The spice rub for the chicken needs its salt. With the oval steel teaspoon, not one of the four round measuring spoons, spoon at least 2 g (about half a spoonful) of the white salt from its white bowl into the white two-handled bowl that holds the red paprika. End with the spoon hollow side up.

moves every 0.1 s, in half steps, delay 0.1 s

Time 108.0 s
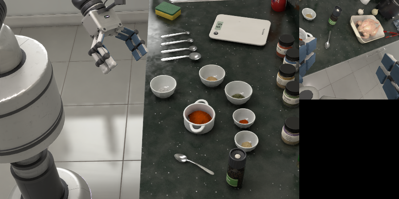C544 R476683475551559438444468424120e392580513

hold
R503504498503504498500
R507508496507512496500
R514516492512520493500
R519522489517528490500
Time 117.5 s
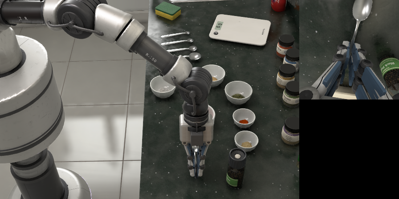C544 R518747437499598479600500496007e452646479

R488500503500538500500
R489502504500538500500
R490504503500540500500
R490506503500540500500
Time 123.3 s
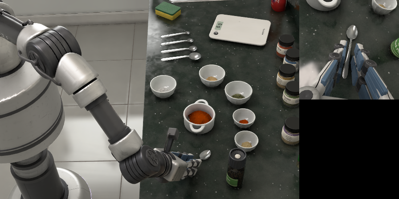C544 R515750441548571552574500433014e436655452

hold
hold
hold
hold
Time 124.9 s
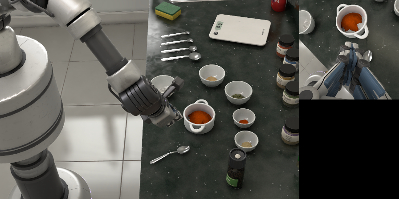C544 R503726467527583549544534417000e434621469

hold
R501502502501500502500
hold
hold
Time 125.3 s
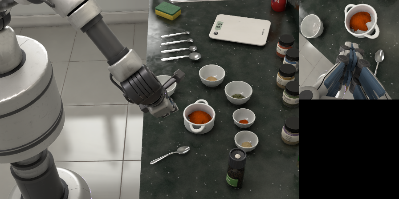C544 R501725471523584550539539416000e434617473

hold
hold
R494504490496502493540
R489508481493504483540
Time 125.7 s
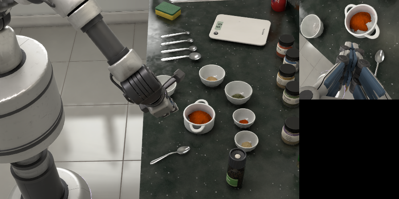C544 R501725471523584550539539417000e434617473

R480510466489506474540
R474510455487506466540
R470506448483506463536
R465506444483508463500
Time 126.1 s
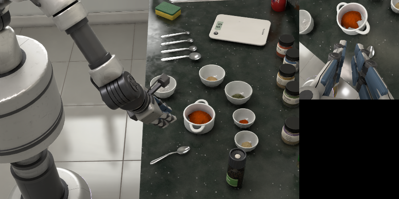C544 R497727465540581542542525413023e429613471

R461518437483508463500
R460534435485506467500
R465548444488504475500
R477550460490502483500
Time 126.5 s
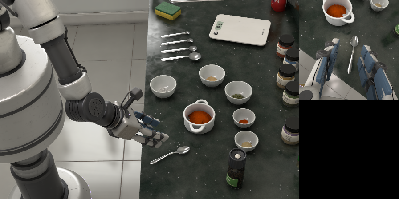C544 R489731453560573531541505409046e422612464

R488536479495502491500
hold
hold
hold
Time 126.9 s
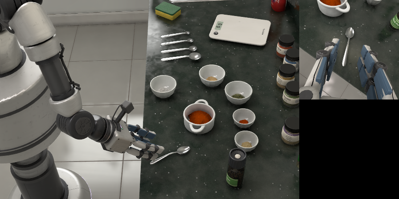C544 R487737449565571529540500408046e421618458

hold
R514512508500500500478
R527526514
R533546517
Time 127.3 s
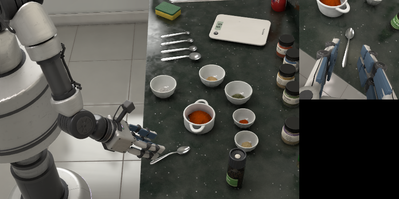C544 R489739450565571529540500408039e424619458

R531554514
R522552510
R513540506
R504526502
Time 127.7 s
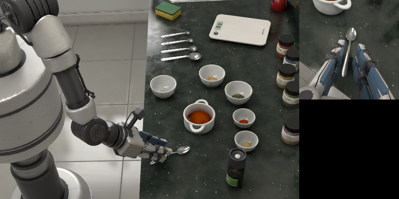C544 R494748453565571529540500408024e429628457

R500514500
R500506500
hold
hold
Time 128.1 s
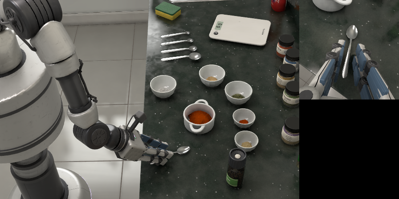C544 R494750453565571529540500408024e430629457

hold
R500500500500502500476
hold
hold
hold
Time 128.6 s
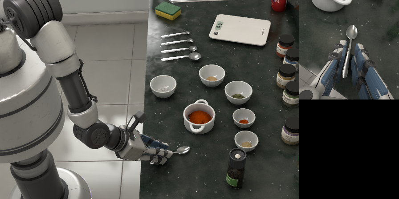C544 R494750453565571528539500408015e430629457

hold
hold
hold
hold
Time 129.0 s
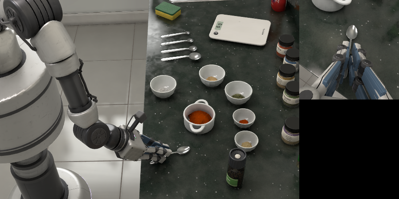C544 R494750453565571528539500408008e430629457

hold
hold
R499488503497500502500
R499468510490504506500
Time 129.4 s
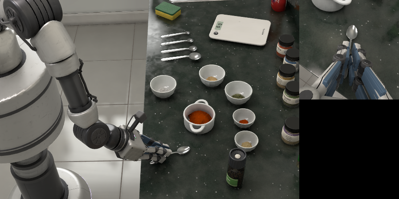C544 R494750453565571528539500408007e430628457

R498446524480506514500
R495430542474508520500
R491426556470508524500
R488432567469508525500
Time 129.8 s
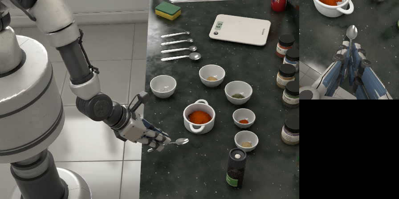C544 R494740458559580515536491407007e429616467

R489440576467506526500
R487448584467506526500
R487454589467504526500
R486460594466504525500
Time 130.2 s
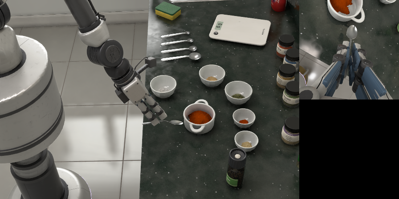C544 R491728473544590494534477409007e426600489

R485466597468504524500
R486472603469504525500
R486478606469504525500
R487484608470508527500
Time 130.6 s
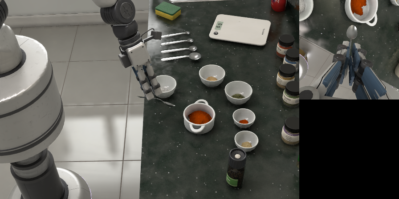C544 R488721494526592470537462415007e424595513

R489488608469510525500
R491494607471514526500
R494500604473518525500
R497506597477524525500
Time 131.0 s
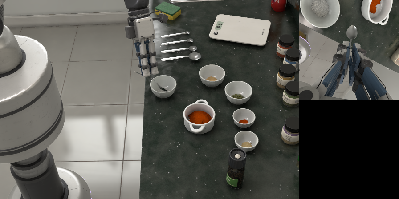C544 R486718512509587452538453420007e428599526

R502510587481528523500
R507514575484530521500
R510518557488530519500
R511518535492526514500
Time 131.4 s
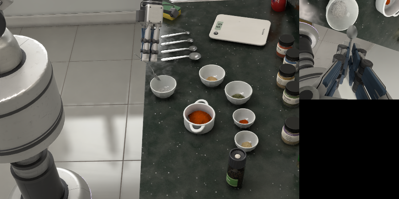C544 R487720530484579441529447420007e439617542

R512514516496518509500
hold
R503504501
hold
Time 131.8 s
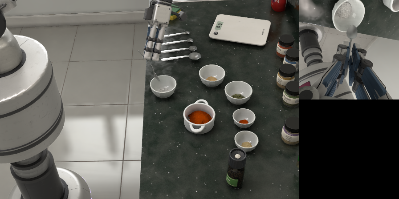C544 R488722532476578442525447419007e443623544

hold
hold
hold
R494514494499502498500
R490528492
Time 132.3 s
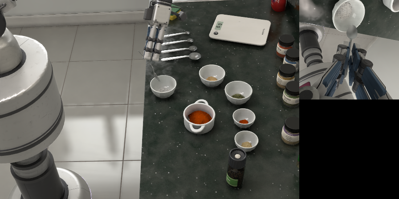C544 R488722532476578442525447419007e443623544

R489542490499500498500
R491544493
R496542498499500498500
R500536500
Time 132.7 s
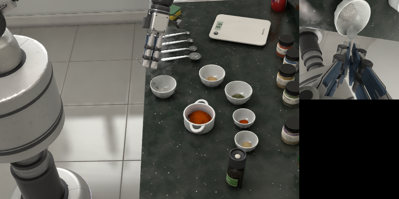C544 R486730531477577441524446419007e444626544

R502530503498500497500
R505522509497500495500
R506516515494500490500
R508512518492500486500
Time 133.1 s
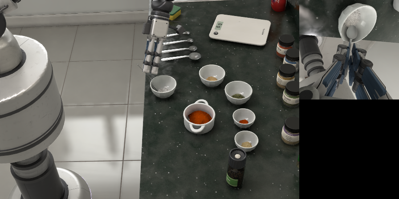C544 R487736532478577440523444420007e446630546

R509510520489500485500
R510508517490498487500
R514508515491500489500
R515506514494500490500
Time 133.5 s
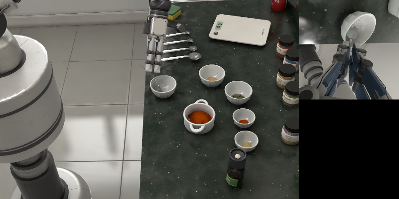C544 R489738535485574435518437424007e445633550

R517504513495502491500
R518502510497502490500
R517498509501506486500
R513498506505512481500
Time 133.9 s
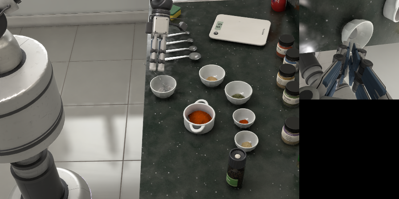C544 R493738538490573433511434426007e446636552

R508494505508516474500
R502496503509518472500
R498496501511518471500
R497498499512516470500
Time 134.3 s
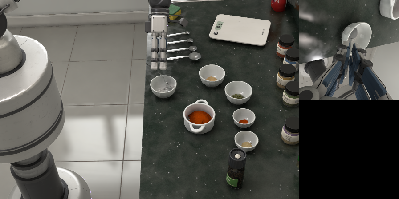C544 R493738539495578437493437423007e444632551

R496498498514516469500
R495498499515516470500
R494500497516516472500
R494500497516516472500
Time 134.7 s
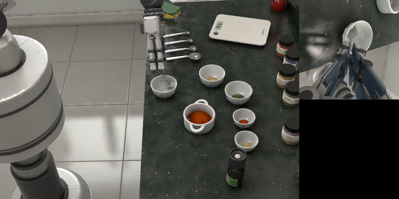C544 R493737538506583445472448419007e441624549

R494500497517514469500
R494500497517514469500
R494500497517512469500
R492500495518512471500
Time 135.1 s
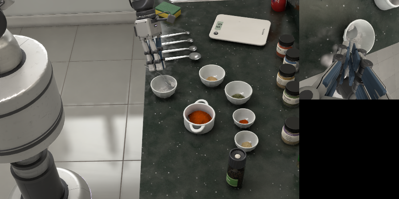C544 R491738538518586453455465418007e437616546

R491500496518510471500
R491502496519512470500
R492502498519510470500
R489498497518510471500
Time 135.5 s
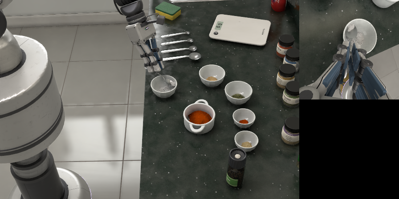C544 R490738537533586462444486418007e434611544

R485494497507506473500
R481488499494504471500
R481488499488502472500
R483488498490500478500
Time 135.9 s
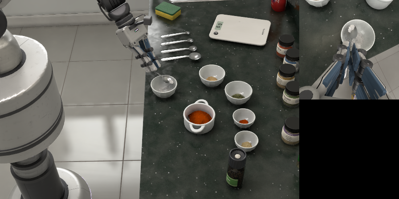C544 R487736536548580463440499420007e431608545

R491494496493500488500
R496496498
hold
hold
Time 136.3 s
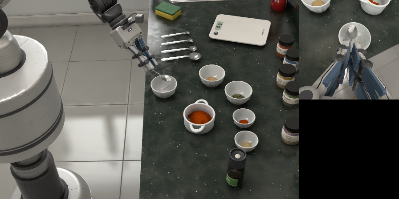C544 R485735536554574460440500420007e429609549

hold
hold
hold
R507498484
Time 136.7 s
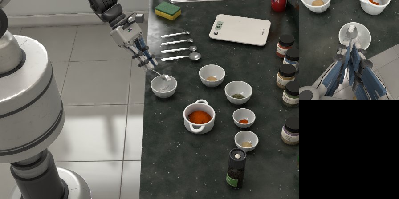C544 R485735536554574460440500420007e429609549

R517494467502500499500
R531490438
R539488421
R544492409
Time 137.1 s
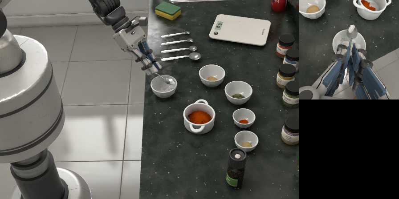C544 R489734528554574460440501420007e431608544

R546494408
R547496410497500506500
R544496416495500515500
R539494433491498524500
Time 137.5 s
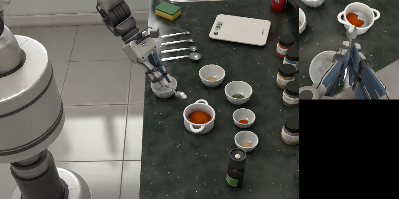C544 R498733510552575460440499420007e436607531

R534490452489496532500
R534488459490496534500
R533490462490494534500
R527492470489492532500
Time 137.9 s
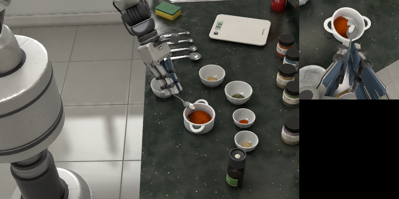C544 R505731500536582456443482420007e438608523

R520492486490490534500
R513490499489490537500
R513490502490488538500
R514492501490486538500
